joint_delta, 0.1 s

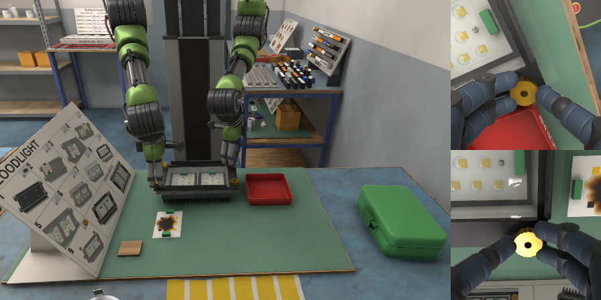R joints -16 28 34 7 -101 11, 486 -90 845, 0 0 -100, 100 8 0, 15, tips 0 -17 144, 12 15 146, -12 15 146. L joints -18 4 69 -7 -112 -11, 385 135 846, 0 -1 -100, -87 49 -1, 15, tips 0 17 145, 12 -15 146, -12 -14 146. Torso joints 837. Base. Camera 1183 70 1347, -87 4 -50, 5 100 1

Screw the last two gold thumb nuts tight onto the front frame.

R547441598687546787486t500512495i500490497m500489496 L437470534314576208486t500485494i500512495m500510496 B500500500
